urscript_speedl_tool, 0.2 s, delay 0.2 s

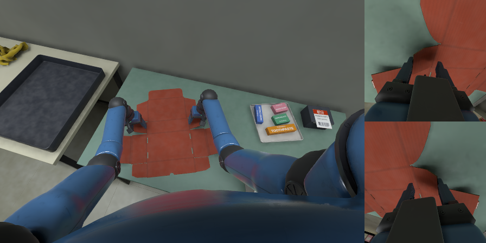R 76 862 476, -20 98 -2, 97 20 10, 60. L -240 863 442, 20 98 2, 97 -20 11, 60. Base. Head -12 61. Camera 903, 0 88 48, 100 0 0

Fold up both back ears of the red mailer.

speedl(in_tool([-0.001, -0.116, -0.019, 0.01, 0.01, 0.00]), a=5) # right
rq_move(124) # right
speedl(in_tool([-0.001, 0.114, -0.021, -0.03, 0.01, 0.00]), a=5) # left
rq_move(123) # left
set_base([0.000, 0.000, 0.00])
set_head([0.00, 0.00])
